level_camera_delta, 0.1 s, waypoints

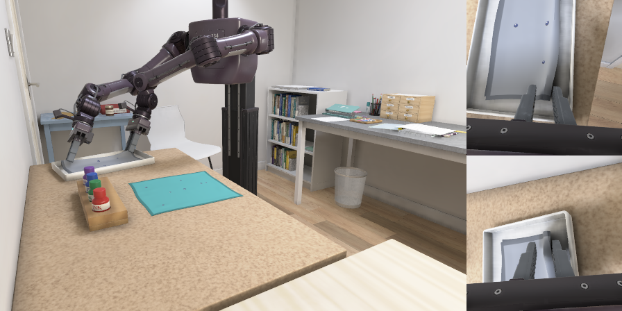R -561 303 1046, -14 79 -60, -59 42 68, 22. L -399 301 1184, -26 85 -46, -64 20 74, 22. Base. Camera 335, 0 27 96, 100 0 0

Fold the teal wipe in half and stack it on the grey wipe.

R503463508500500500505 L503464504500500500505 B500500500
